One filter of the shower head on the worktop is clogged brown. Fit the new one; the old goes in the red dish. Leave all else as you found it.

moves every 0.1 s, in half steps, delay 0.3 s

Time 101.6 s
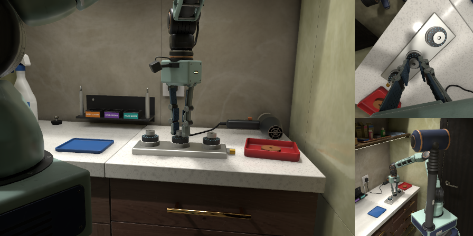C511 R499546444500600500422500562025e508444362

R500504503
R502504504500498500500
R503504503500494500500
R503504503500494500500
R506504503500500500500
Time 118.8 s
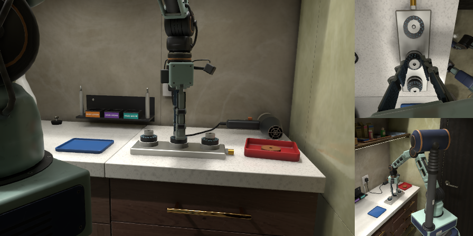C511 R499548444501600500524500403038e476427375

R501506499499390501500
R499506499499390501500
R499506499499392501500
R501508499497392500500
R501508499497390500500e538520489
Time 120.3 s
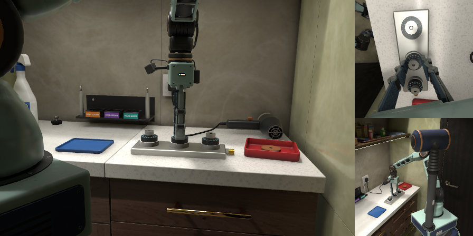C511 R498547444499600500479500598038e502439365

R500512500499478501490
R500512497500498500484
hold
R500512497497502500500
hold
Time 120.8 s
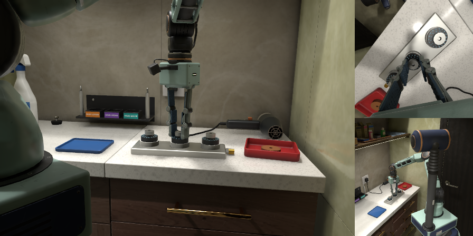C511 R498547444500600500421500561029e508444363

R499512499
hold
hold
R499514499499542499500
R499516499499584499500
R499518499499600499500
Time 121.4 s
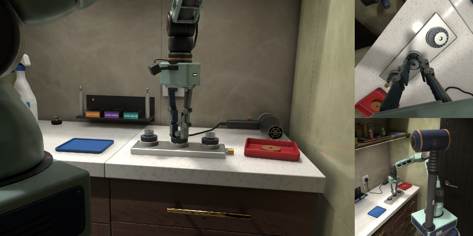C511 R498547444499600501421499561024e508444363

R500518497499602499500e478484515
R500520497499602499500
R500522497499598499500
R500522497499576499500
R500522497499550499500
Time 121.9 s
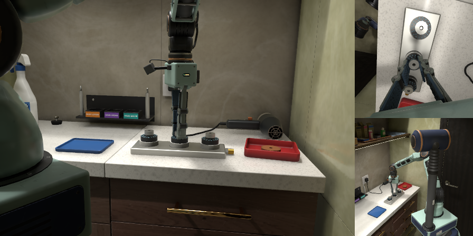C511 R498547444499600501475499597024e503439365

R500522497499538499500
R501524496500536500500
R500502503500498500500
hold
hold
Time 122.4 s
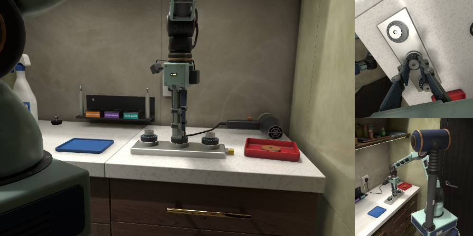C511 R498547444500600501535499594024e498435367

hold
hold
R501506499
R501510499500506500500
R501512499500514500500
R500514500500520500500
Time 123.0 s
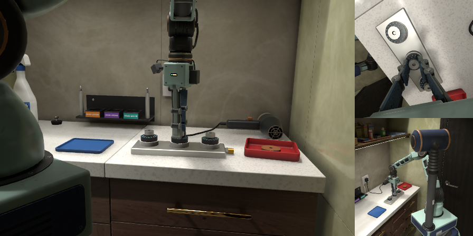C511 R498547445499600501533499594024e498435366

R500514500500524500500
R500514497500524500500
hold
R500514497499506499500
hold
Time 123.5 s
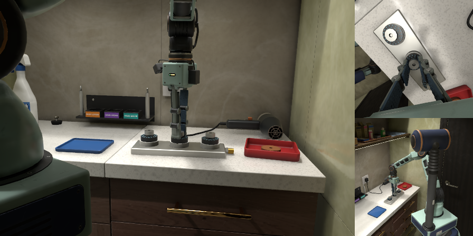C511 R498547445499600501545499589024e497435367

hold
R500514497500514500500
R500514497500524500500
hold
hold
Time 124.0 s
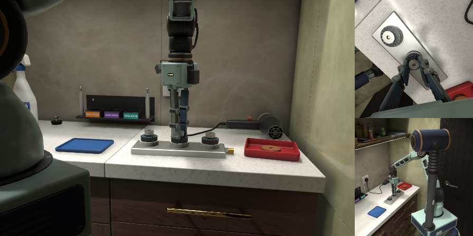C511 R498548445500600501550499586024e496434367

R499514499499504499500
hold
hold
R500508497
R500502497500500500513
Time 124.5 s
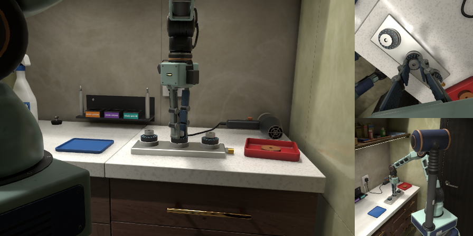C511 R499548445500600501559499581024e495434368

R500500497500496500500
R500500500500488500500
R500500500500460500500
R500500500500432500500
R500498497500420500500e527518490
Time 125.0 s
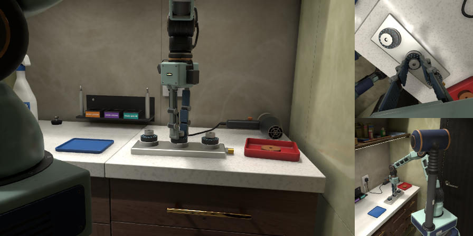C511 R499547444499600501557500582038e495434367

R499498499499416501500
R501498499499418501500
R501498499500424500500
R500498500500452500500
hold
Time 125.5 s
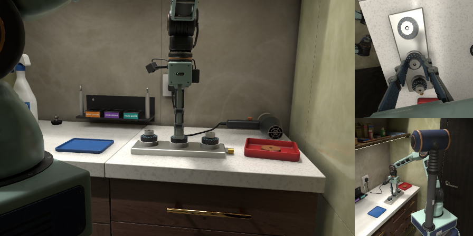C511 R498547444499600500493499600037e500437365

R500502500500498500500
R500500500500500500479
R500500500
hold
hold
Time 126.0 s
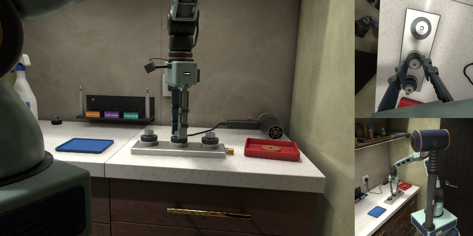C511 R498547444499600500465499594037e503439364

hold
hold
hold
hold
R500502500500540500500
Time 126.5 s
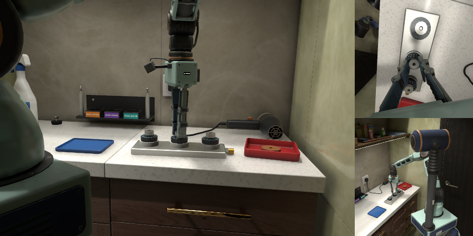C511 R498547444499600500465499594025e503439364

R500504500501580499500
R500504500501596499500e478482509
R501506499501594499500
R500508497500594500500
R500508497499596499500
R500510497499596499500
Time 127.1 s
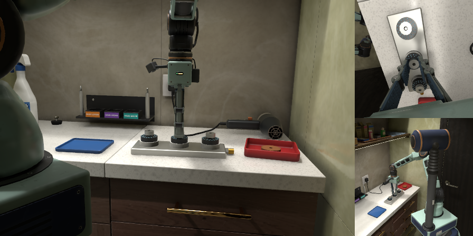C511 R498547444499600501512499599025e499436365

R500512497500594500500
R500512497500586500500
R500512497499578499500
R500512497499572499500
R500512497499572499500
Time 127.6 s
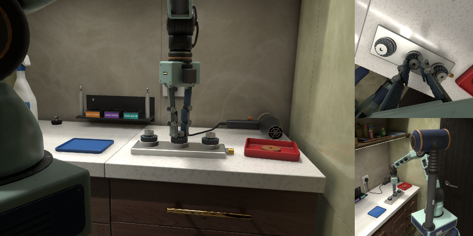C511 R499547444500600501585499553025e491431368

R498512496500570500500
R498512496500572500500e486498509
R498512496499572499500
R499510499499570499500
R499510499500572500500
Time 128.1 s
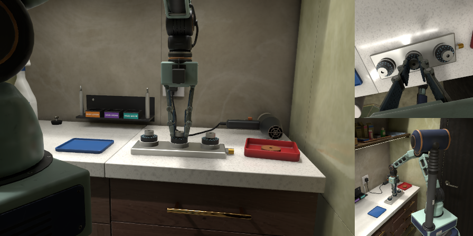C511 R499547444501600501599500485025e485429371

R499510499500572500500
R499510499500572500500
R499510499500572500500
R497510497500570500500
R496510499500572500500
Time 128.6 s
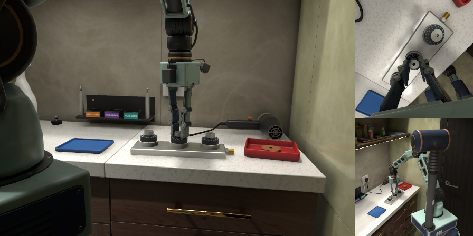C511 R499547444501600501567500426025e480427373

R497510500500572500500
R500500500500500500500
hold
hold
R499500501
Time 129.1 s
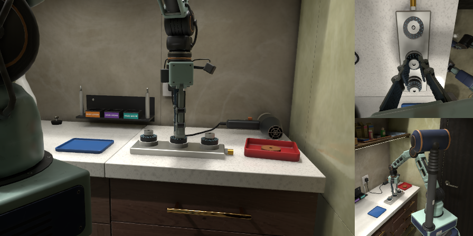C511 R499547444501600500506500400025e474427376

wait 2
R500502500
R500506500500502500500
R500510500500504500500
R500514500500512500500
R500516500500520500500
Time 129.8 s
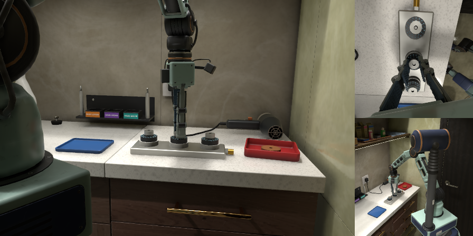C511 R499547444501600500519500402024e475427376

R499516499499524501500
R500516497499524501500
hold
R500514497499506499500
hold
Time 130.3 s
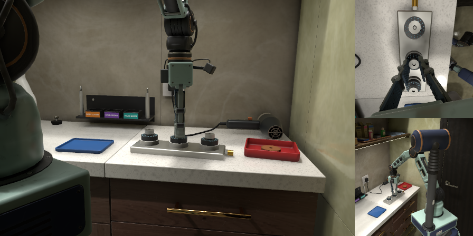C511 R499547444501600501505500400025e474427376

hold
R500508497
R500502497499502501519
R500500497
hold
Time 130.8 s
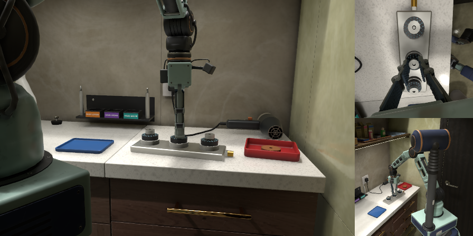C511 R499547444502600500501500400024e473427377

hold
R500498500
R500488500
R500474500
R500454500
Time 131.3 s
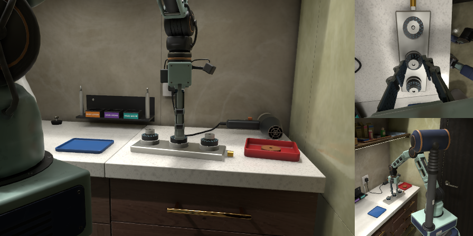C511 R499547444501600500501500400044e473427376

R500434500
R500424500
R500428500
R500446500
R500466500
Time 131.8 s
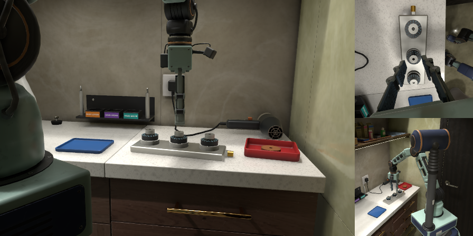C511 R499535444501600500501500400044e471423373

R500486500
hold
hold
hold
hold
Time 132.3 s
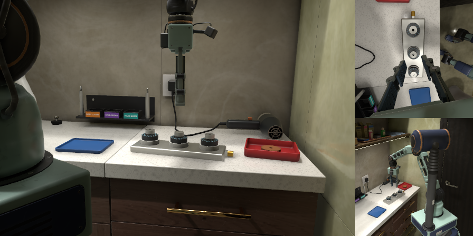C511 R499525444501600500501500400044e469420369

hold
hold
hold
hold
hold
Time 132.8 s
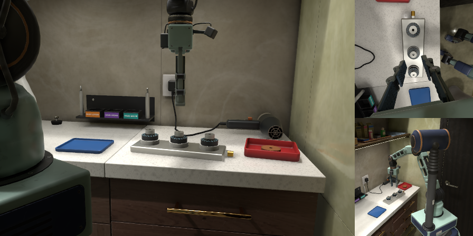C511 R499525444501600500501500400044e469420369

hold
hold
hold
hold
hold
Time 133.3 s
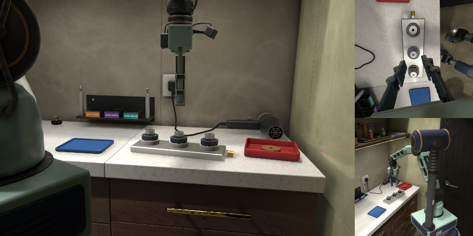C511 R499525444501600500501500400044e469420369

done
